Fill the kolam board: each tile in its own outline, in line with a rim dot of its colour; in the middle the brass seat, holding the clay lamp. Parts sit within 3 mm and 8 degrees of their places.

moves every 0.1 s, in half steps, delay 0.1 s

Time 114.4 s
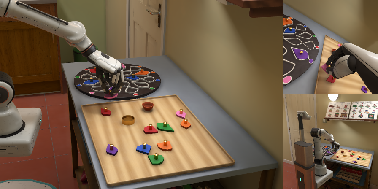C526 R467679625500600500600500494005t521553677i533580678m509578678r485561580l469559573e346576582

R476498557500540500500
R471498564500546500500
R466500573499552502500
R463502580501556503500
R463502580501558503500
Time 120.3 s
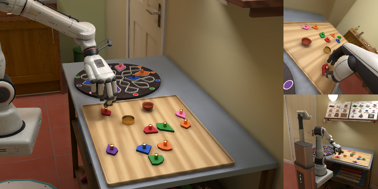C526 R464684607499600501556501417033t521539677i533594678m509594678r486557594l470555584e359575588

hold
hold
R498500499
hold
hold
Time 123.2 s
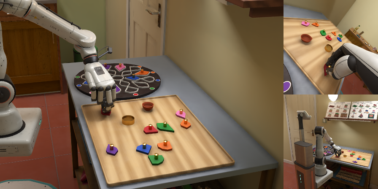C526 R465690607500600500556500417004t521551676i533576678m509578678r486557586l470557577e361575589

R501448509i500499500l500501497
R508454531500502500500r499502498
R513466553500504500500
R520482581500506500500t500506498i499497499r499502498l500501499
R523496597500508500500m499496498r500502498
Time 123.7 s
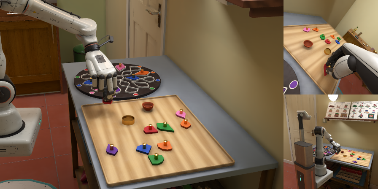C526 R467679615501600500554500416005t522551676i534577678m509578678r486559582l469558574e365575591

R525502609500508500500
R526502607502508501500l500500499
R527500609504508501500r500501499
R526500607502508501500
R527500605502508501500
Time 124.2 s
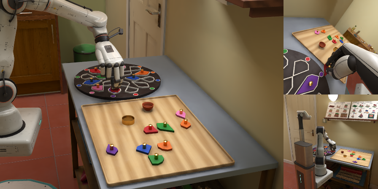C526 R474679645500600499547499412004t522552676i533577678m508578678r486561580l469559572e383581609

R527500605504508501500
R525504604504508499500
R524512595503508499500
R518520576
R512524549503502499500
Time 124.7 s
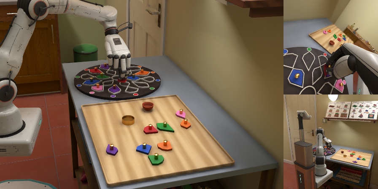C526 R480681673500600499540499408004t522552676i533577678m508578678r486561580l469559572e396593628

R507518524
R504514508
hold
R499500497502500501500t500504499i500499499m500498499r499500500l501500501
Rr500499501l501499502
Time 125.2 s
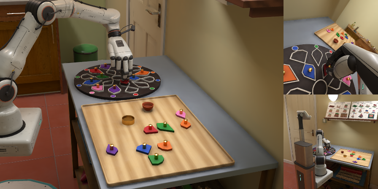C526 R482686678500600500539500408004t522552676i533577678m508578678r486561580l469559572e398596631

Rr500499502
Rr500499502l501499502
hold
hold
R499496496
hold
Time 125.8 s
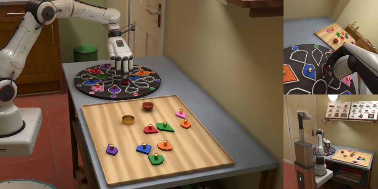C526 R482685678500600500539500408005t522551676i534577677m508578678r486560582l469558575e398596631

hold
hold
R496500499500496500500
R496502499500490500500
R498504499501490498500
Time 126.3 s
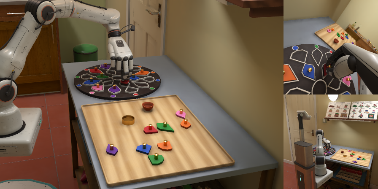C526 R482686678500600500542500409005t522551676i534577677m508578678r486560582l469558575e397595630

R498508499501494498500
R498512499500496500500
R498512499
R499508497
R499506497
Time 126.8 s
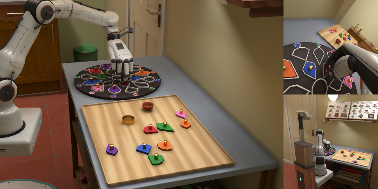C526 R482689678500600500545500411005t522551676i534577677m508578678r486560582l469558575e397595630

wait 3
Rt500502500m500499500
Rt500501500i500499500m500499500
Rt500499500i500501500m500501500
Rt500498500i500502500m500502500
Rt500497500i500503500m500503500
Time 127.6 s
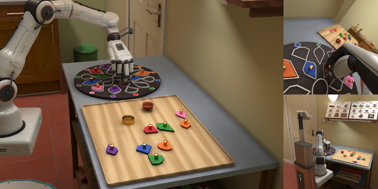C526 R482690678500600500545500411007t522550676i534578677m508579678r486560582l469558575e397595630

Rt500497500i500504500m500503500
Rt500490500i500511500m500510500r500498503l500499502
Rt500486500i500513501m500513500r500498506
Rt500487500r500500506l501496505
Rt500495500i500505500r500500505l502497505
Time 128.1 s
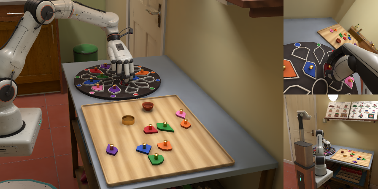C526 R482690678500600500545500411034t521537676i534592678m509593678r486558587l469556577e397595630

Rt500502500
Rt500504500r500500503l501500503
R499494497r500500503
R499486497
R499476497r500499502l500501502
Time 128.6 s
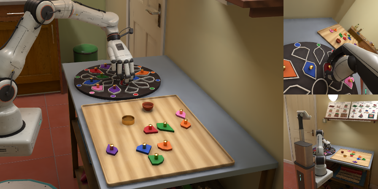C526 R482688678500600500545500411033t522539676i534593678m509594678r486558593l470554583e397595630

R499466497
R501464485r500499501
R506472464
R517484434500502500500
R526490403
